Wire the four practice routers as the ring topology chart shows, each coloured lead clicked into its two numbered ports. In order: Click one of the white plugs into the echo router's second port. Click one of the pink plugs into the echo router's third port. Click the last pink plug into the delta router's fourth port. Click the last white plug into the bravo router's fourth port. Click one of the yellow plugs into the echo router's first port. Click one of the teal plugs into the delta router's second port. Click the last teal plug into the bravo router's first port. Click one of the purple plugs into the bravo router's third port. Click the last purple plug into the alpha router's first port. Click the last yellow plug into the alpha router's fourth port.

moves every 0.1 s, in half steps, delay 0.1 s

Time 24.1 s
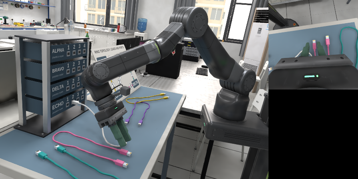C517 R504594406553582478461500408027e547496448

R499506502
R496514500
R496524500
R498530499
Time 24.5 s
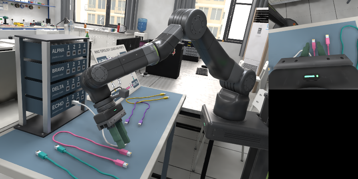C517 R503597405553582478461500408027e546498447

R500526500
R502514501500500500500
R502504501
hold
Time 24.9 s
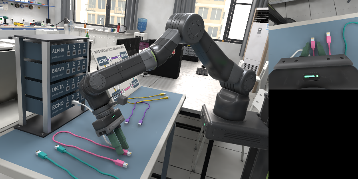C517 R503602405553582478461500408027e544501446

hold
R503498502500500500473
hold
hold
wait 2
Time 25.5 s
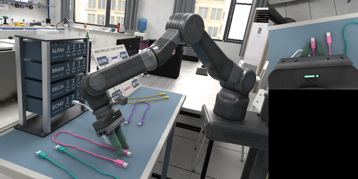C517 R503602405553582478461500408019e544501446

hold
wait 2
R502488501
R502472501
R501450503500502500500
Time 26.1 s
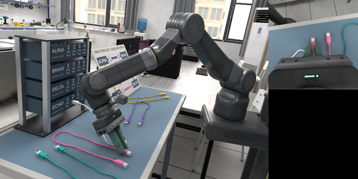C517 R503600405553582478461500408013e544501446

R498428503500506500500
R495412504500516500500
R492400505500524500500
R489394507500530500500
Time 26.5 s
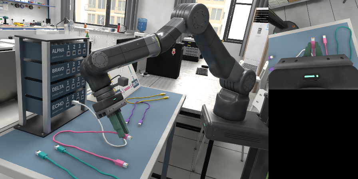C517 R501585406551582474453500412013e548493450

R486392508500534500500
R484392507498536499500
R483394508498538499500
R484404511500542500500
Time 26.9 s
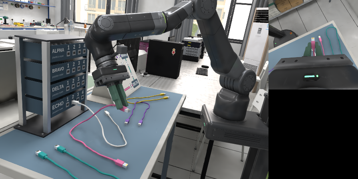C517 R498562407543582461432500426013e554480458

R483416516499548502500
R481432519499554502500
R480444525500560500500
R478450529500564500500
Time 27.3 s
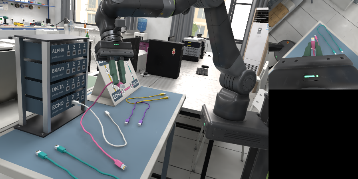C517 R493545410525582448410500457013e563469466

R479452531500566500500
R479454531500568500500
R478460533500568500500
R477474538502566501500
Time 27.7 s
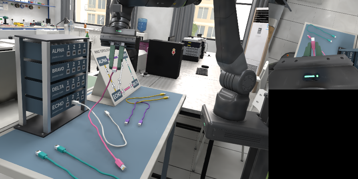C517 R488535417497582442400501506013e575459474

R477490542502564501500
R479508546500566500500
R479520550500566500500
R480526553501566503500
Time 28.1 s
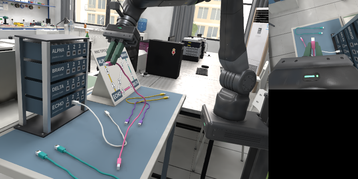C517 R483535426470582451415501553013e584454477

R480528553502566501500
R481530554500566500500
R481532554500566500500
R478542555502566501500
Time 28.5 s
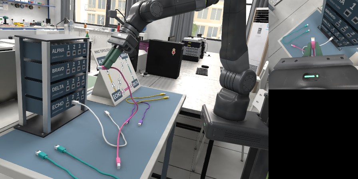C517 R478541437451582471450501587013e587452477

R476554555502566501500
R471570555500564500500
R469582556500564500500
R467588555500562500500
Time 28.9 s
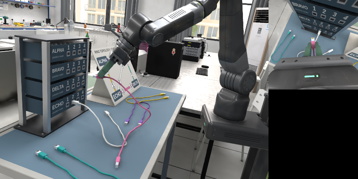C517 R472554449443582497496501600013e581455473

R466588552500554500500
R463582541500540500500
R464576532500526500500
R468564522
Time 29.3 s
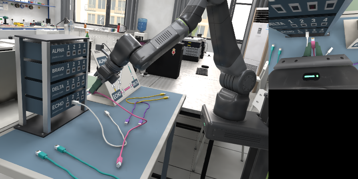C517 R464573458446582517531500595013e566466468

R474550517
R482530510499500502500
R491516504
hold
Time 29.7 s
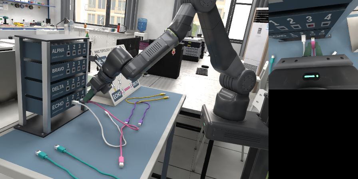C517 R458583461446582519534501594013e557474467

hold
hold
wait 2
R501498503
R497498505503502499500
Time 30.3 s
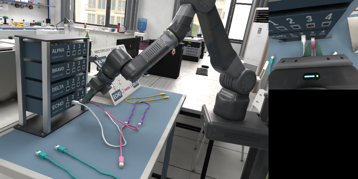C517 R458583461446582519534501594013e556474467

R494498506503504499500
R493498503
R495498504
R494498506
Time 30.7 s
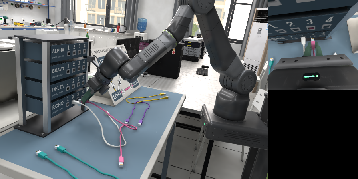C517 R457583462447582521535499594013e555475467

R491496506
R490496505
R490498505
R490500505
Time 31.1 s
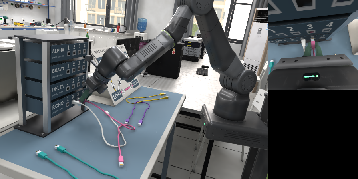C517 R455583463447582520535500594013e554476467

R489498507
R489498507
R486500508
R483500508
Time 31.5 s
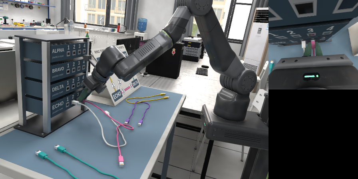C517 R453583463447583520535499594013e553477467

R486500508
hold
hold
R496498502
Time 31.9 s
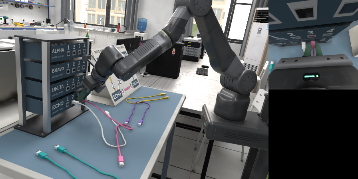C517 R452583463448583520535499594013e552478467

R504498500
hold
hold
hold
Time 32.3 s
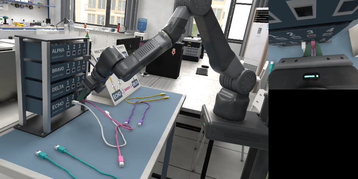C517 R452583463447582520535500594013e553477467

R503498502500500500514
R503498502500500500510
hold
hold
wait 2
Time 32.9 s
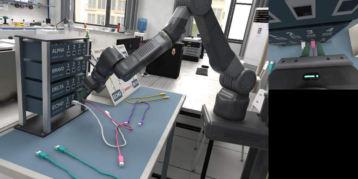C517 R453583464447582520535500594023e553477467

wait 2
R502496501
R503492502
R513482498
R525470494
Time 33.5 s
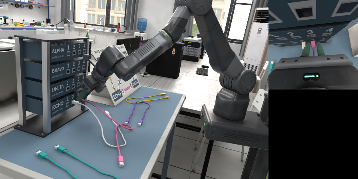C517 R453582463447582520535500594023e553477467

R539456486
R550448479501498498500
R555456468504488493504
R552478457508472486500
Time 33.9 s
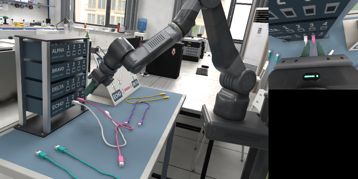C517 R462573459447583520533499594023e561470467

R546502448511460478500
R541518441511450474500
R539524435508444475500
R540524433506442475500
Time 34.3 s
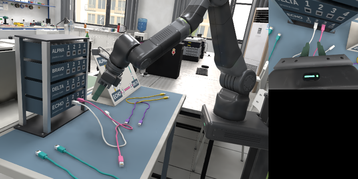C517 R471574447456589511501488599027e566467464

R540520433505440477500
R540518433501438479500
R540516431497436482500
R540514431495434485500
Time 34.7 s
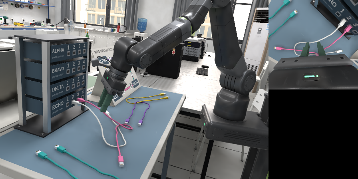C517 R479579432470595496455490589027e567468460

R543510430490434489500
R541506429486434492500
R541508432484434495500
R538514434480434498500
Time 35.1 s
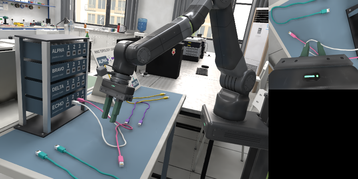C517 R487582416484596477418500557027e567470457

R538522437478434498500
R536530440476436502500
R533538445475440503500
R531540449473444507500
